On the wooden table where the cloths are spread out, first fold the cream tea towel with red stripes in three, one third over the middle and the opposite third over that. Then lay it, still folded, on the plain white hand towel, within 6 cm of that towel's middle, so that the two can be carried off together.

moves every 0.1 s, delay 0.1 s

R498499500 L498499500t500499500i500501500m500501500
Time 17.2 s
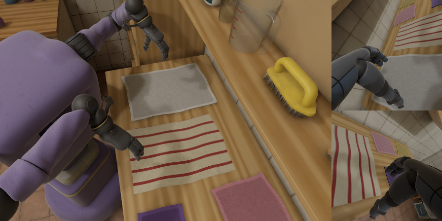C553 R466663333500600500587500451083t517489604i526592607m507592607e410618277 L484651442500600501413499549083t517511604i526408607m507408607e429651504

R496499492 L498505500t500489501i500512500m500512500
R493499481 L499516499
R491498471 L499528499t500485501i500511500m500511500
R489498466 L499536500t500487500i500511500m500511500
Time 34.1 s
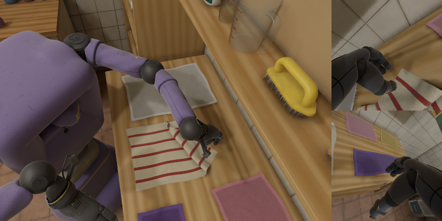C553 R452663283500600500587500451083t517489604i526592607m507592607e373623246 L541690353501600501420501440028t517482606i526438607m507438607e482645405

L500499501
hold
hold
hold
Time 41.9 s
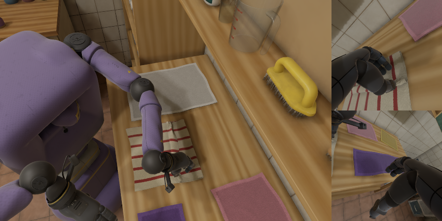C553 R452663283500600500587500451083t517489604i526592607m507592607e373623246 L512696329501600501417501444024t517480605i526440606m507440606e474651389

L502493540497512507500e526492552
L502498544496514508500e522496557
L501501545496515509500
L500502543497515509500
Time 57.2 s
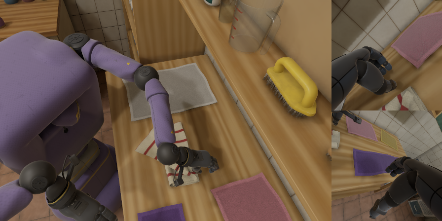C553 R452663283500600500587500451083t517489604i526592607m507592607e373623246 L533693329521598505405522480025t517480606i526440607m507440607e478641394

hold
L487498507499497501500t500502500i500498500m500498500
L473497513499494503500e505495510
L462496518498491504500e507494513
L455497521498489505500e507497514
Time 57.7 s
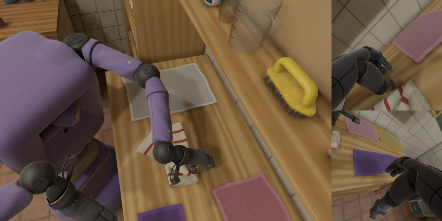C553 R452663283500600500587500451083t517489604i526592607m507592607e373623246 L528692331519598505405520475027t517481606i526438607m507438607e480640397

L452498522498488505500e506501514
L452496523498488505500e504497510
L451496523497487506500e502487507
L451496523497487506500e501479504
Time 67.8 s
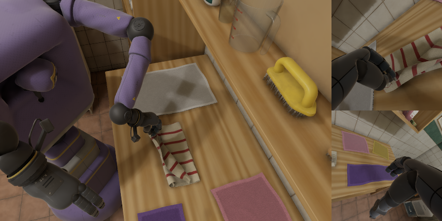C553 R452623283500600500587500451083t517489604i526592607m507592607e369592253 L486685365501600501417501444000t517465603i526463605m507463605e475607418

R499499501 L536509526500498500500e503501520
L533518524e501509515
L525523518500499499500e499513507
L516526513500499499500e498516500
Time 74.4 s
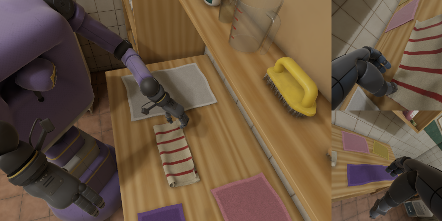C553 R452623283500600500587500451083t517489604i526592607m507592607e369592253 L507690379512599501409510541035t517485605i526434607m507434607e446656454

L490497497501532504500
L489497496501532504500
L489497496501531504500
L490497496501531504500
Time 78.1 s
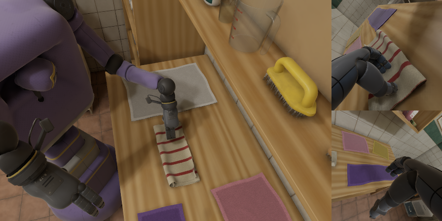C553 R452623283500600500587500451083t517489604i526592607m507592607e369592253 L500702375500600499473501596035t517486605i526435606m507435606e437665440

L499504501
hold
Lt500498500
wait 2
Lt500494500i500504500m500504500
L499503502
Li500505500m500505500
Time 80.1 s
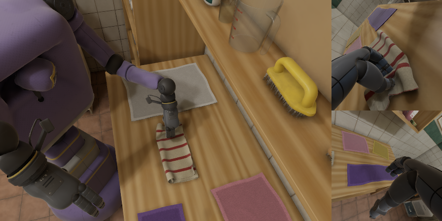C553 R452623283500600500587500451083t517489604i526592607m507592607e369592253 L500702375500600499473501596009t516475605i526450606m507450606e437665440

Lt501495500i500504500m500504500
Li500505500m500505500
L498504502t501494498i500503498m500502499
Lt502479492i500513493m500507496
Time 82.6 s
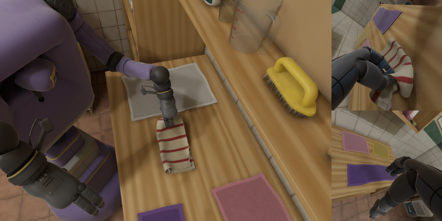C553 R452623283500600500587500451083t517489604i526592607m507592607e369592253 L499687378512599504470500595000t516469605i526456606m507456606e437664444

hold
hold
hold
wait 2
L499486504501500497500
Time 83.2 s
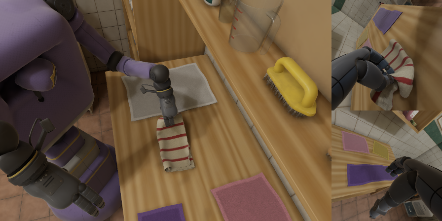C553 R452623283500600500587500451083t517489604i526592607m507592607e369592253 L500686378512599505470499595000t516469605i526456606m507456606e438664444

L498471508502499493500
L498460512502498491500
L497456515502498491500e507495506
L498455519502499491500
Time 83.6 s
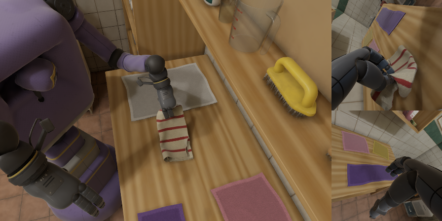C553 R452623283500600500587500451083t517489604i526592607m507592607e369592253 L499673382522597508469500595000t516469605i526456606m507456606e439663447

L498457523502499493500
L498463530502499495500
L497470536501499496500
L497479542
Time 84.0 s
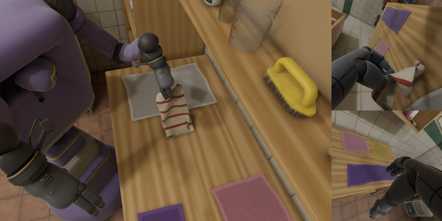C553 R452623283500600500587500451083t517489604i526592607m507592607e369592253 L498657393531594511467500594000t516469605i526456606m507456606e442660453

L497486546e492495528
L497492548e487497528
L497497548e482498528
L497503548e478499527
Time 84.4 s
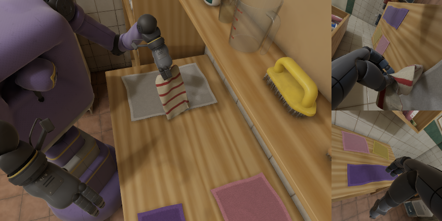C553 R452623283500600500587500451083t517489604i526592607m507592607e369592253 L497652412533594511467500594000t516469605i526456606m507456606e438657465

L496508547502499500500e476500524
L496517544506499502500e478499521
L496524539510499503500e480498518
L496530534512498503500e481498515
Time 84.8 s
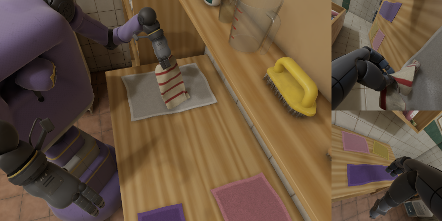C553 R452623283500600500587500451083t517489604i526592607m507592607e369592253 L495657431531594516467495594000t516469605i526456606m507456606e428657475

L495534532513498503500e482499513
L495537530513498503500
L496538528512498503500
L496536525510499503500
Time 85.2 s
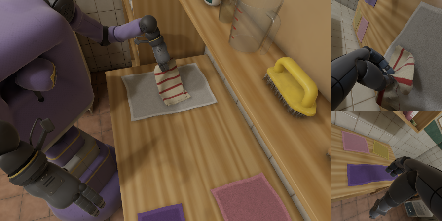C553 R452623283500600500587500451083t517489604i526592607m507592607e369592253 L493672445525591534465476590000t516469605i526456606m507456606e419657481

L496534523509499502500
L496530520507500502500
L497525517506500501500
L497523515505500501500
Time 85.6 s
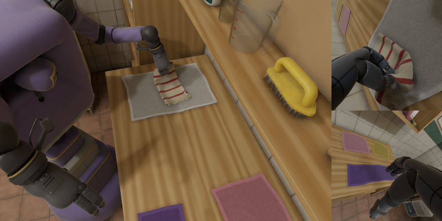C553 R452623283500600500587500451083t517489604i526592607m507592607e369592253 L492687455522587544465464587000t516469605i526456606m507456606e413656484

L497523514504500501500e493503498
L497521514503500501500
L497518512503500501500
L498511507
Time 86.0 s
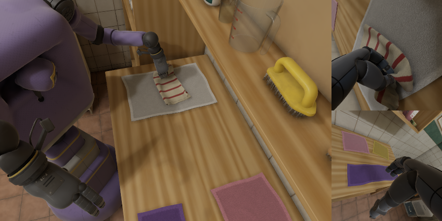C553 R452623283500600500587500451083t517489604i526592607m507592607e369592253 L491696461520585549466459585000t516469605i526456606m507456606e410657484

hold
hold
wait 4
L500498500
hold
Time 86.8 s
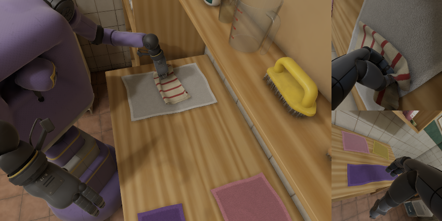C553 R452623283500600500587500451083t517489604i526592607m507592607e369592253 L491698462520584550466458584000t516469605i526456606m507456606e409657484

L499498500
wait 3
Lt506465481i500523485
Lt504475488i500514491m500506496
Lt501496498i500496499m500492500
Lt501511501i500483501m500483501
Lt500515501i500482501m500483501
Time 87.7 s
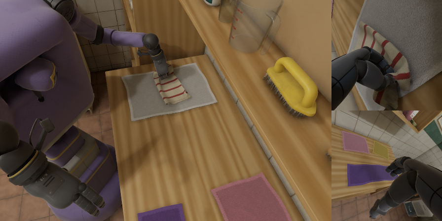C553 R452623283500600500587500451083t517489604i526592607m507592607e369592253 L491698462520584550466458584001t517468604i526452606m507452606e409657484

Lt500515501i500483501m500485501
Lt500507500i500488500m500494500
hold
Li500493500
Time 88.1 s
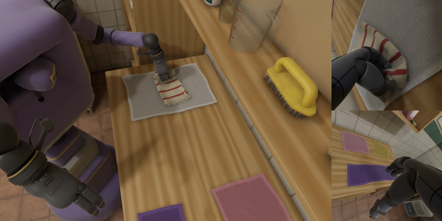C553 R452623283500600500587500451083t517489604i526592607m507592607e369592253 L491698462520584550466458584030t517483606i526437606m507437606e409657484

hold
L499498500
L498488501
L498476501500499500500t500494499i500501500
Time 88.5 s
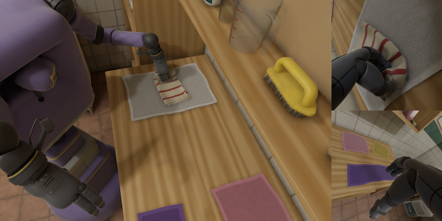C553 R452623283500600500587500451083t517489604i526592607m507592607e369592253 L491697462520584550466458584032t517483605i526435606m507435606e409657484

L501466493497499499500t501486497i500509498m500505499
L505461482494499498500t500501500i500502500m500502500
L508462473492500497500t500505501
L509465467490501497500i500498501m500498501
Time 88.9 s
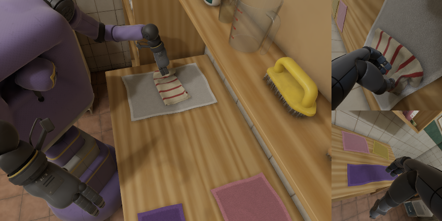C553 R452623283500600500587500451083t517489604i526592607m507592607e369592253 L493683457521586546464463586023t517477605i526438606m507438606e413655485

L508469465489501497500e521505485
L508472465490501497500
L506479471492501497500
L505484479494501498500
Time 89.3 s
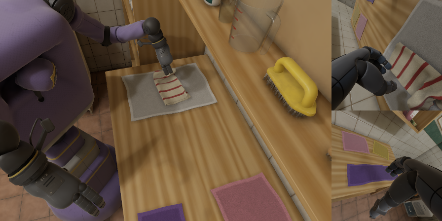C553 R452623283500600500587500451083t517489604i526592607m507592607e369592253 L497671443526591533464478591030t517482606i526437606m507437606e421656481

L502491489496501499500
hold
hold
hold
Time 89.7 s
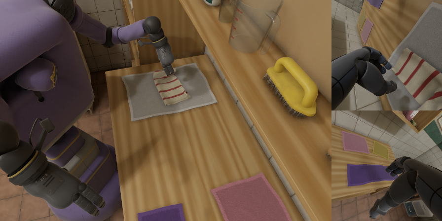C553 R452623283500600500587500451083t517489604i526592607m507592607e369592253 L498669438528592528465482592030t517482606i526437606m507437606e424657478

hold
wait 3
L498501503498490500500t500506500i500494500m500494500
L498503505496480500500
L499504506495471500500
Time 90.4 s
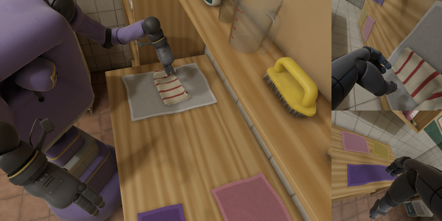C553 R452623283500600500587500451083t517489604i526592607m507592607e369592253 L498669439525593529456484588035t517485606i526434606m507434606e423657478

L499504507495465500500e489516479
L499505509494463500500e489517476
L499505509494463499500e491515475
L499505509494462500500
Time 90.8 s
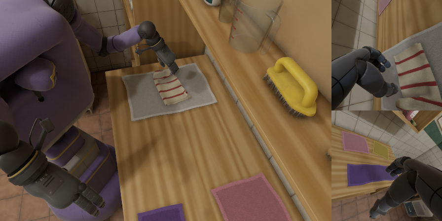C553 R452623283500600500587500451083t517489604i526592607m507592607e369592253 L498672443510595529418491557042t517488606i526431606m507431606e418664470

L499505509493462500500
L499505509494462500500
L498505510494463499500
L498505510494463499500
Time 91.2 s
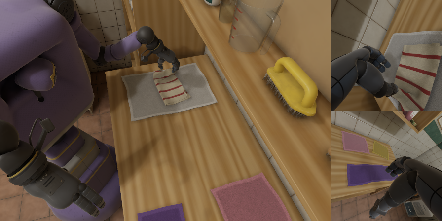C553 R452623283500600500587500451083t517489604i526592607m507592607e369592253 L497675446496598521400495505042t517488606i526431606m507431606e416669459

L498505510495462499500
L499505509497462498500
L498505509499463497500
L498505510500462496500
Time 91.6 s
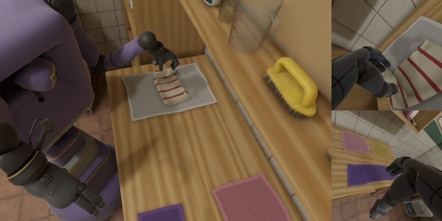C553 R452623283500600500587500451083t517489604i526592607m507592607e369592253 L497677450490599510413496451042t517488606i526431606m507431606e417672448

L498505510500462496500
L498505509500462496500
L498505509501462496500
L498505509501463496500
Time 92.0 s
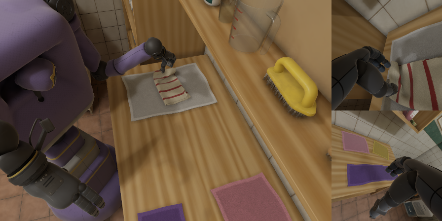C553 R452623283500600500587500451083t517489604i526592607m507592607e369592253 L496680454492600504453500412042t517488606i526431606m507431606e421672436

L497505510500463496500e517494483
L497505510500463496500e518492485
L498504509500465496500e519491484
L498503506500471497500e517490482
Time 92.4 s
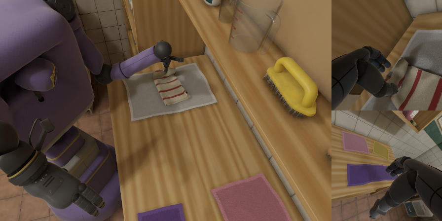C553 R452623283500600500587500451083t517489604i526592607m507592607e369592253 L495683458497600501507502400042t517488606i526431606m507431606e427669428

L498502505500479498500e513492484
L499501503501489499500
hold
hold
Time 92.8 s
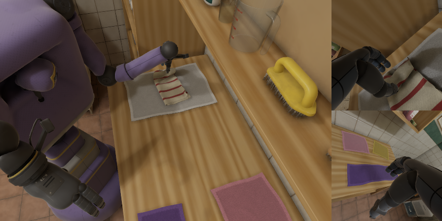C553 R452623283500600500587500451083t517489604i526592607m507592607e369592253 L495684460499600501533502405042t517488606i526431606m507431606e433666423

hold
hold
hold
L499498501
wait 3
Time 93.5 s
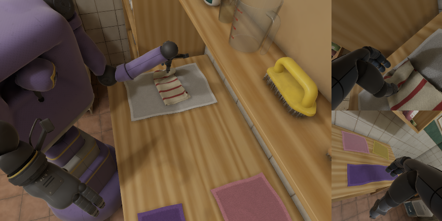C553 R452623283500600500587500451083t517489604i526592607m507592607e369592253 L495684460499600502532502405042t517488606i526431606m507431606e433666423

L500503503499500499500t500494500i500503500m500501500
L502512508t501482497i500511498m500506499
L501518510t500492499i500505499m500503500
L499519508t501482496i500514497m500507499
L499517503t499508501i500498501m500498501
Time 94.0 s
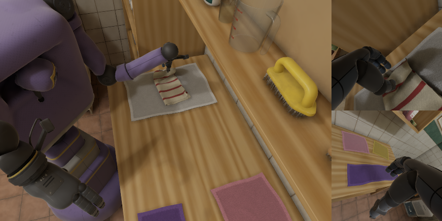C553 R452623283500600500587500451083t517489604i526592607m507592607e369592253 L496689463500600501532501405025t517477604i526436606m507436606e432667424

L499515497
L501512493
L501509490t500506501
L502506490
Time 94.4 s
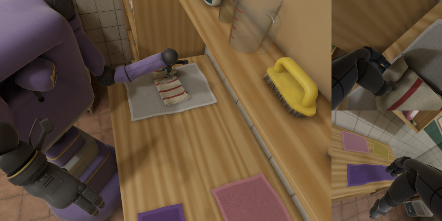C553 R452623283500600500587500451083t517489604i526592607m507592607e369592253 L496696462500600501532501405032t516483605i526435607m507435607e430667423

L501505492
L501504495
L500502498
L499501500
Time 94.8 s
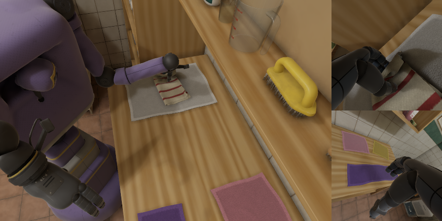C553 R452623283500600500587500451083t517489604i526592607m507592607e369592253 L497699459500600501532501405035t516485606i526435607m507435607e430667421

L499501501
L499502501
hold
L499501500
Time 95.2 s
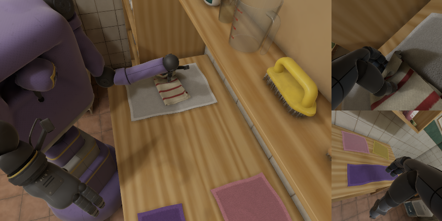C553 R452623283500600500587500451083t517489604i526592607m507592607e369592253 L497700459500600501532501405035t516485606i526434607m507434607e430667421

hold
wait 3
L499500501
L499501501
hold
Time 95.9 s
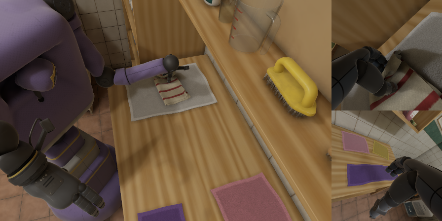C553 R452623283500600500587500451083t517489604i526592607m507592607e369592253 L497700459500600501532501405035t516485606i526434607m507434607e430667421

L499500500
L499500500
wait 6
L499500500
L499501500502500501500
L499502500503500501500t500503500i500497500m500497500
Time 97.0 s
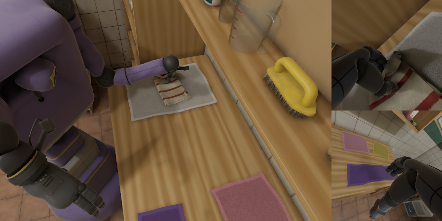C553 R452623283500600500587500451083t517489604i526592607m507592607e369592253 L497700459500600501532501405035t516485606i526434607m507434607e430667421

L499501502
L498500503t500506499i500493499m500493499
L498500504t501507500i500495500
L498501504t501509500i500494500m500492499
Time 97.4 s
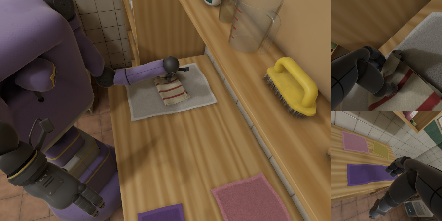C553 R452623283500600500587500451083t517489604i526592607m507592607e369592253 L497701459499600504532504405041t516488606i526431606m507431606e430667422

L498501504499500500500t501508500m500493500
L498500503t501510500i500495501m500491500
L498500503t501509499m500495500
L498501503t500511499i500496500m500495500
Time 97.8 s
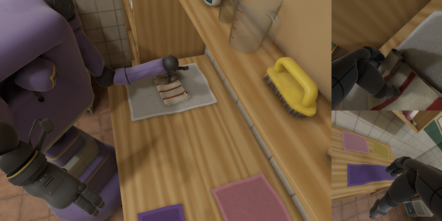C553 R452623283500600500587500451083t517489604i526592607m507592607e369592253 L496701461499600503532503405056t517495606i526424606m507424606e430668422

L498501503m500498500
L499500503t500506499
hold
L499500500t500502500
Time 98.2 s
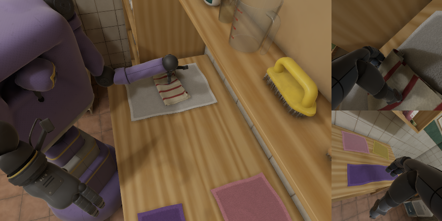C553 R452623283500600500587500451083t517489604i526592607m507592607e369592253 L496701462499600503532503405068t517504605i526420606m507420606e430668423

Lt500500501
Lt500499500
Lt500498500
L499497502499499500500t500492501i500505500m500503500
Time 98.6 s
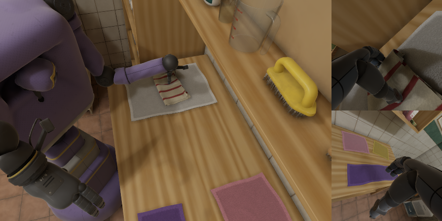C553 R452623283500600500587500451083t517489604i526592607m507592607e369592253 L496701462499600503532503405069t517504605i526420606m507420606e430668423

L498493505498497499500t500483502i500511500m500506500
L498492506499497499500t501472500i500519498m500511500
L499495505t501469496i500522496m500512499
L500497505500499500500t500506499i500496500m500496500
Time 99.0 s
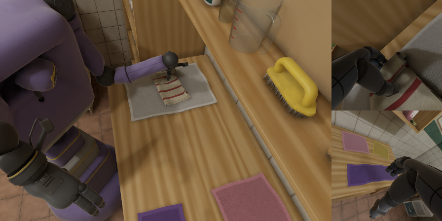C553 R452623283500600500587500451083t517489604i526592607m507592607e369592253 L496699464500600501535501406037t517484606i526431606m507431606e430668423

L500498505t499516500
L500499503
L500499501
hold
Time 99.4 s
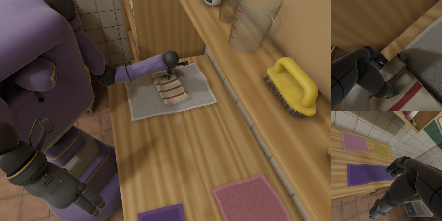C553 R452623283500600500587500451083t517489604i526592607m507592607e369592253 L496699465499600501536501407052t517493606i526425606m507425606e431667424

L499499500
hold
Lt500497500i500502500m500502500
L499498502t500494500i500504500
L500498504t500499500i500501500m500501500
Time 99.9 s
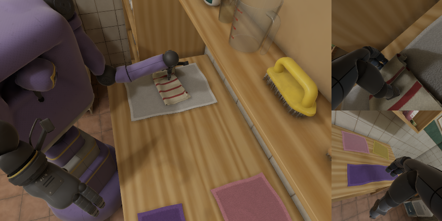C553 R452623283500600500587500451083t517489604i526592607m507592607e369592253 L496699465499600501536501407053t517494606i526425606m507425606e431667424

L500498505t500496500i500505500m500505500
L501498504t500496500i500505500m500505500
L501498504i500505500m500505500
L500498505t500496500i500505500m500505500
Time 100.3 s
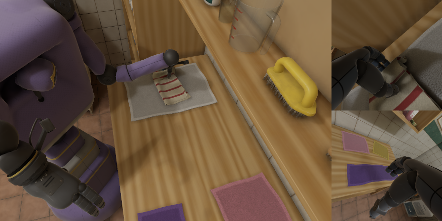C553 R452623283500600500587500451083t517489604i526592607m507592607e369592253 L496699467500600501536501407043t517489606i526430606m507430606e431667425

L500498505t500496500i500505500m500505500
L500498505i500505500m500505500
Lt500496500i500504500m500504500
Lm500501500
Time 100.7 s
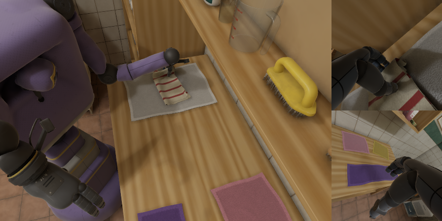C553 R452623283500600500587500451083t517489604i526592607m507592607e369592253 L497699469500600501536501407034t517485606i526436606m507436606e432667426

Lt501487498i500509498m500505499
Lt500496500i500505500m500505500
Lt500496500i500504500m500504500
Lt499498501i500503501m500503501
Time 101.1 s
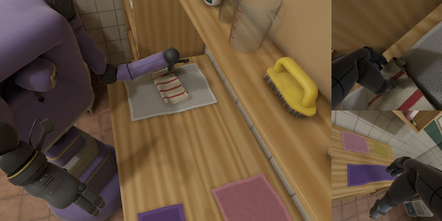C553 R452623283500600500587500451083t517489604i526592607m507592607e369592253 L497699469500600501536501407021t517478605i526442606m507442606e432667426

Lt500497500i500504500m500504500
Lt500496500i500505500m500505500
Lt500495500i500505500m500505500
Lt500495500i500504500m500504500
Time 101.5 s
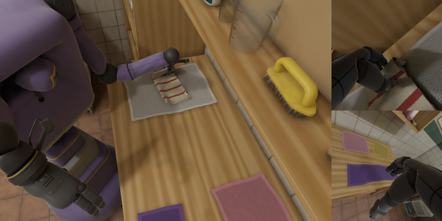C553 R452623283500600500587500451083t517489604i526592607m507592607e369592253 L497699469500600501536501407013t517475606i526446606m507446606e432667426

Lt500495500i500505500m500505500
Lt500495500i500505500m500505500
Lt500494500i500505500m500505500
Lt500494500i500505500m500505500
